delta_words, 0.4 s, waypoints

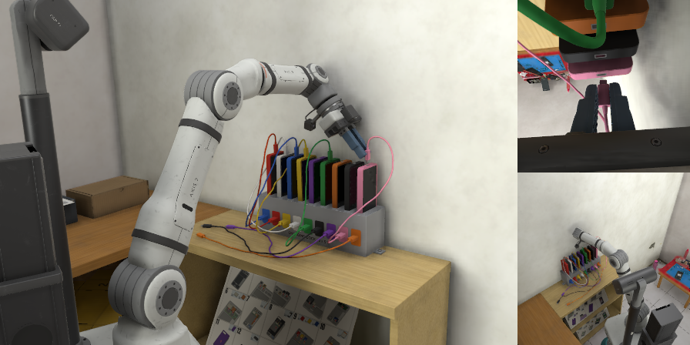R 249 279 1314, 53 77 -35, 61 -6 79, 12. Camera 532, -1 24 97, 100 4 0

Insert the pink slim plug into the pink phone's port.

R left 1 down 12 tipaway 0 close 12
